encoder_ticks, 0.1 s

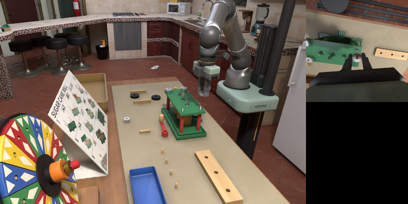R joints -22 34 33 78 -19 73 -138, 463 396 217, 0 0 -100, -24 97 0, 28. Torso joints 507. Base. Camera 854 1173 592, -20 -87 -45, -98 22 1
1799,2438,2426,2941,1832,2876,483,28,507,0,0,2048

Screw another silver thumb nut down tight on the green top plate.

1798,2441,2425,2944,1830,2870,485,0,507,0,0,2048
